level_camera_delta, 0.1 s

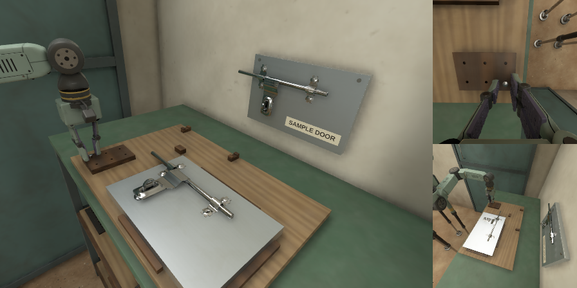R -329 346 544, 0 100 0, -72 0 -69, 22. Camera 406, 3 49 87, 100 -6 0

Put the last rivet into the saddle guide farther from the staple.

R500500500500500500478
